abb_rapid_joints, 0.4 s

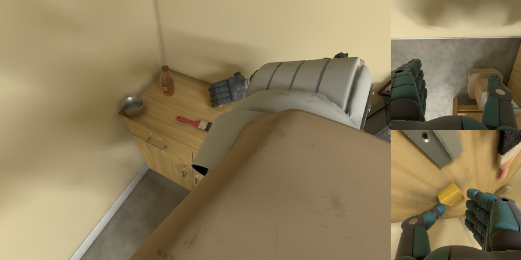R joints -26 63 55 -33 41 34, 290 -754 54, 73 7 -68, 37 80 48, 50, tips 0 -39 180, 43 36 183, 14 36 183, -14 36 183, -43 36 183. L joints 44 34 54 30 -100 83, 616 459 156, 0 0 -100, 0 -100 0, 156, tips 0 97 180, 43 -93 183, 14 -93 183, -14 -93 183, -43 -93 183. Torso joints 590. Camera 54 -68 717, 29 -52 -80, -88 -48 0
T_ROB_R: MoveAbsJ [-25.9,63.2,55.3,-32.8,41.0,34.1], vmax, fine, tool0;
T_ROB_R: g_MoveTo 49.8;
T_ROB_R: Set_thumb [0.0,-39.2,180.4];
T_ROB_R: Set_index [42.7,36.4,183.4];
T_ROB_R: Set_middle [14.2,36.4,183.4];
T_ROB_R: Set_ring [-14.2,36.4,183.4];
T_ROB_R: Set_little [-42.7,36.4,183.4];
T_ROB_L: MoveAbsJ [43.5,34.1,53.6,29.5,-100.3,82.7], vmax, fine, tool0;
T_ROB_L: g_MoveTo 156.4;
T_ROB_L: Set_thumb [0.0,96.6,180.2];
T_ROB_L: Set_index [42.7,-93.4,183.4];
T_ROB_L: Set_middle [14.2,-93.4,183.4];
T_ROB_L: Set_ring [-14.2,-93.4,183.4];
T_ROB_L: Set_little [-42.7,-93.4,183.4];
Set_torso [589.7];

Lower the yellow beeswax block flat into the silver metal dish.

T_ROB_R: MoveAbsJ [-24.7,62.5,54.2,-34.3,41.2,34.5], vmax, fine, tool0;
T_ROB_R: g_MoveTo 50.6;
T_ROB_R: Set_thumb [0.0,-39.8,180.5];
T_ROB_R: Set_index [42.7,37.3,183.4];
T_ROB_R: Set_middle [14.2,37.3,183.4];
T_ROB_R: Set_ring [-14.2,37.3,183.4];
T_ROB_R: Set_little [-42.7,37.3,183.4];
